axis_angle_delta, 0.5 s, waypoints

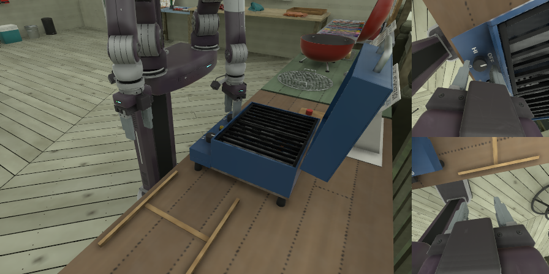R 199 -398 216, 0 1 -100, 0 -100 -1, 60. L 320 -34 140, 0 0 -100, 84 -54 -1, 48. Base. Camera 674 -804 594, -43 70 -56, 85 52 0

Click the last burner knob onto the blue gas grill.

right position: 0.0 0.0 0.0; rotation: -0.64 0.72 -0.26 0.3
left position: 0.0 0.0 -2.2; rotation: -0.88 -0.29 0.38 0.2
base: 0.0 0.0 0.0
